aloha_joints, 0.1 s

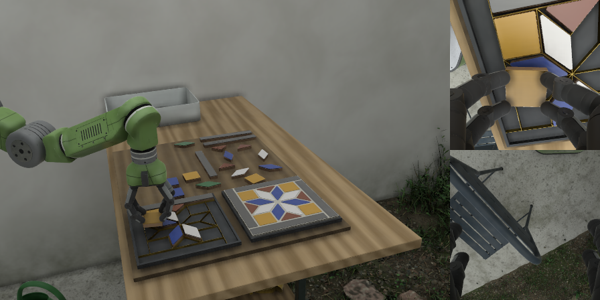R joints 11 -29 89 58 109 161 8, 446 -268 137, 0 0 -100, 0 100 0, 126, tips 18 -74 147, 18 74 147, -18 74 147, -18 -74 147. L joints 6 8 45 60 120 148 -40, 553 245 72, -1 0 -100, 90 43 -1, 30, tips 18 23 145, 18 -23 146, -18 -23 146, -18 26 146. Torso joints 746. Base. Camera 1052 -509 630, -33 85 -41, 94 35 -5
[0.098, 0.140, 0.778, 1.041, 2.092, 2.578, -0.696, 0.24, 0.018, 0.023, 0.145, 0.018, -0.023, 0.146, -0.018, -0.023, 0.146, -0.018, 0.026, 0.146, 0.191, -0.502, 1.546, 1.004, 1.896, 2.807, 0.135, 1.00, 0.018, -0.074, 0.147, 0.018, 0.074, 0.147, -0.018, 0.074, 0.147, -0.018, -0.074, 0.147, 0.746, 0.000, 0.000, 0.000]

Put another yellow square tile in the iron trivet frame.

[0.024, 0.282, 0.626, 1.028, 2.148, 2.511, -0.445, 0.12, 0.018, 0.000, 0.135, 0.018, 0.012, 0.129, -0.018, 0.012, 0.128, -0.018, -0.011, 0.129, 0.192, -0.503, 1.547, 1.004, 1.896, 2.808, 0.134, 1.00, 0.018, -0.074, 0.147, 0.018, 0.074, 0.147, -0.018, 0.074, 0.147, -0.018, -0.074, 0.147, 0.746, 0.000, 0.000, 0.000]
